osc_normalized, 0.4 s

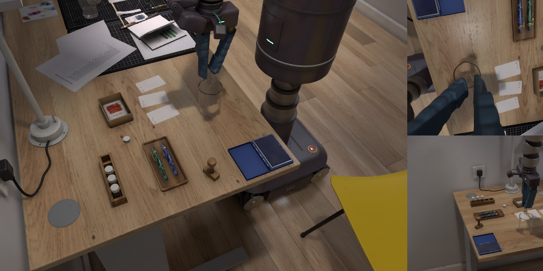R 448 159 152, 5 0 -100, 100 0 5, 15. Camera 755 815 724, -28 -59 -76, -91 41 1

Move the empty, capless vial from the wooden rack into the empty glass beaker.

[-0.039, 0.013, -0.280, 0.000, 0.000, 0.000, 0.84]
